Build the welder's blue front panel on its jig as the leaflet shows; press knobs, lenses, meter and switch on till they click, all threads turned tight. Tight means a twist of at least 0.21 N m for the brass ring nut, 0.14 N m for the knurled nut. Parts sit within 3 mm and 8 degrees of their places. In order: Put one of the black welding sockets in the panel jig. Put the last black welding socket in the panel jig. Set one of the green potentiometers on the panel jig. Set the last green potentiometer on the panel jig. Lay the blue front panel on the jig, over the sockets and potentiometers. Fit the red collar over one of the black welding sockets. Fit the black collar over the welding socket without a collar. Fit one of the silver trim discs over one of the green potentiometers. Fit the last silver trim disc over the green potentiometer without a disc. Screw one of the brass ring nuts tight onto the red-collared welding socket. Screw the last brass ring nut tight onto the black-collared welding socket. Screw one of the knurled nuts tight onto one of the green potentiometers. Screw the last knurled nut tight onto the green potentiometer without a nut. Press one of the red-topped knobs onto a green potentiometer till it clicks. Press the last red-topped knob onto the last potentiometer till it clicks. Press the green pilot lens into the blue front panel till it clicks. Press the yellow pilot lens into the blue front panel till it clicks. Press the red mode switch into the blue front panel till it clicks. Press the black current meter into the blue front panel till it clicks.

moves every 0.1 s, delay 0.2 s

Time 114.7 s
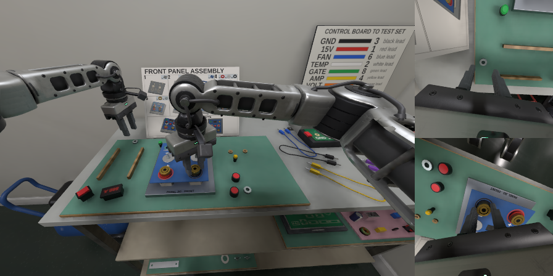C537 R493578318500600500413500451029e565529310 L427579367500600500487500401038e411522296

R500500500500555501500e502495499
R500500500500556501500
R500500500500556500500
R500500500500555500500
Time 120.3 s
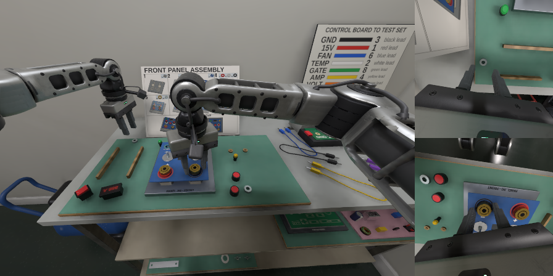C537 R494578318499600500406500466034e565529310 L427577367500600500487500401038e411521296

R500499500500554500500
R500499500500555500500
R500499500500555500500
R500499500500555500500
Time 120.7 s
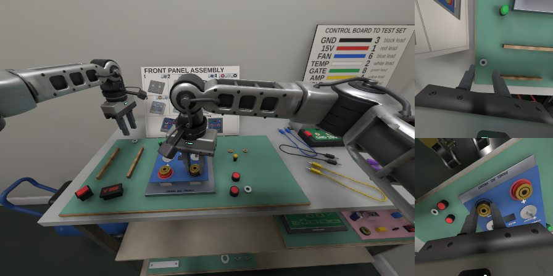C537 R494578318500600500405500531029e565528310 L427578367500600500487500401038e411522296

R500499500500555500500
R500499500500555500500
R500499500501556500500
R500499500501556500500e500492499
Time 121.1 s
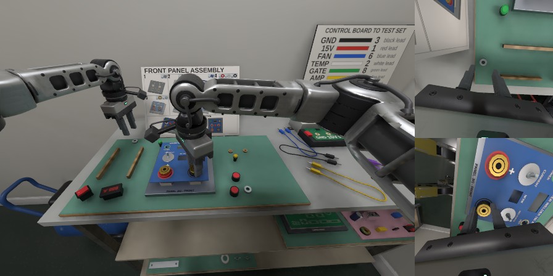C537 R494578318500600500457500590029e565527310 L427578367500600500487500401038e411522296

R500499500500555500500
R500499501500555500500
R500499501500555500500
R500499500501555500500
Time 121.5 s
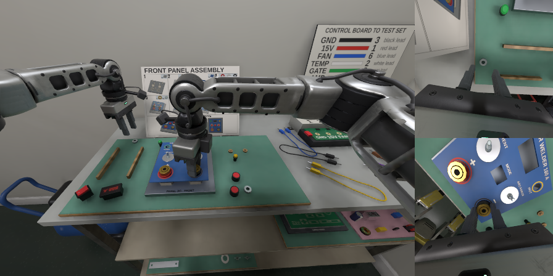C537 R494578318500600500536500593029e565524310 L427578367500600500488500401038e411522296

R500499500501556500500
R500499500500556500500
R500499501500555500500
R500499501500556500500
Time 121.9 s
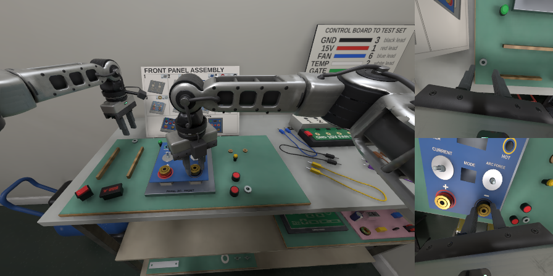C537 R493578318500600500593500538029e565523309 L427578367500600500488500401038e411522296

R500499500500557500500e499489498
R500499499500554500500
R500500499500544500500
R500500500500533500500
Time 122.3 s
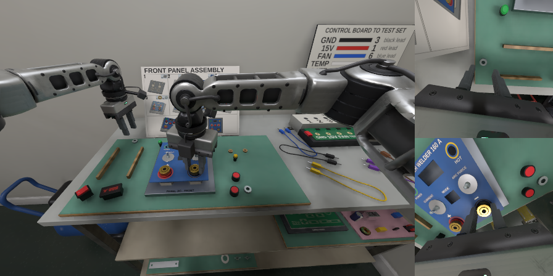C537 R494578318500600500591500459030e565520309 L427578367500600500487500401038e411522296

R500500500500519500500
hold
hold
hold
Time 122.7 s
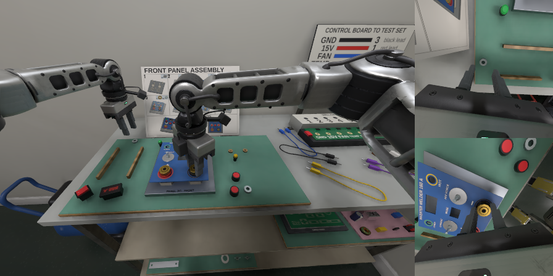C537 R493578318500600500561500421029e565518308 L427578367500600500487500401038e411522296

R500500500500500500510 L500510500
L500520501
L500526501
L500526501
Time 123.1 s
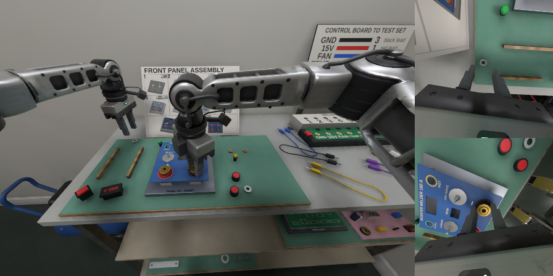C537 R493578318500600500561500420040e565518308 L427579367500600500487500401038e411522296

L500521500
L500514500
L500507500
hold
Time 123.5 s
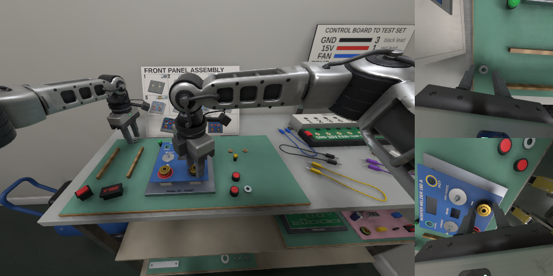C537 R493578318500600500560500420039e565518308 L427589367500600500487500401038e411527297

hold
L500499500500500500473
hold
hold
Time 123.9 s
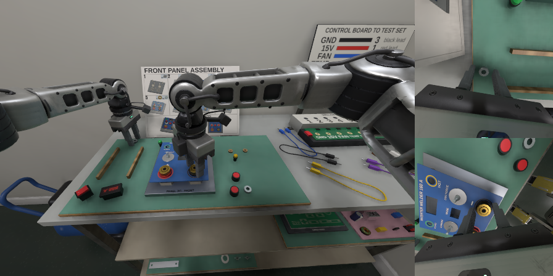C537 R493578318500600500560500420039e565518308 L427591367500600500487500401038e411528297

hold
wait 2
R500492500 L500492500500499500500
R501485500500498500500 L502484499500495500500
R507485499500489500500 L509480493500483500500
